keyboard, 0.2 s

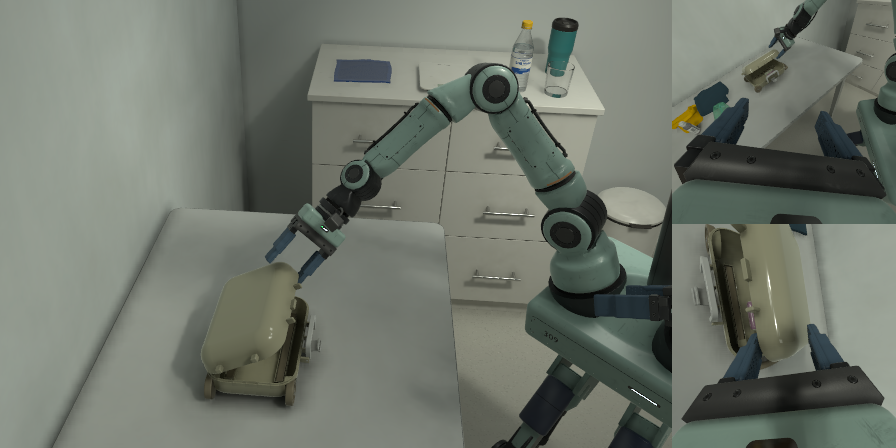R -82 830 1058, -64 66 -39, -73 -68 6, 63. L 402 613 719, -70 45 56, 71 35 61, 94. Camera 1730, 1 57 82, 100 -2 0

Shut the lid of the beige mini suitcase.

R> d11 f22 j1 z3
